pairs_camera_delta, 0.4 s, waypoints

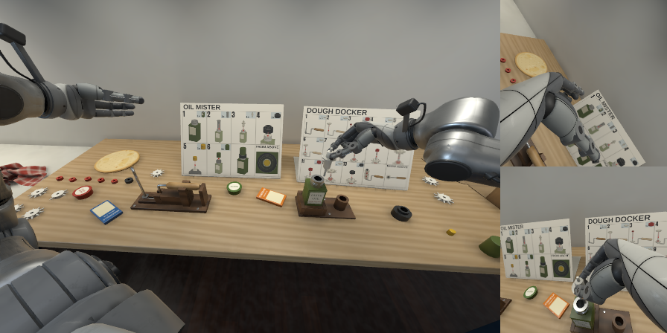R 231 -40 501, -67 51 53, 17 -60 78, 4, tips 16 36 134, 17 65 136, 7 48 68, -11 47 60. L -299 -169 460, 75 -17 64, 66 15 -73, 104, tips 9 10 133, 25 -112 135, 6 -113 135, -11 -113 131. Base. Camera 494, 0 -81 -59

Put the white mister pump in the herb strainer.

R: position x=-14 y=+17 z=+14 rotation rx=+0.4 ry=-0.6 rz=+0.8 grip=-4 thumb thumb_x=+1 thumb_y=+18 thumb_z=-6 index index_x=+3 index_y=-17 index_z=-6 middle middle_x=+0 middle_y=+0 middle_z=+0 ring ring_x=+0 ring_y=+0 ring_z=+0 | L: position x=+0 y=+0 z=+0 rotation rx=+0.1 ry=+0.0 rz=+0.0 | base forward=+0 left=+0 turn_left=+0.0
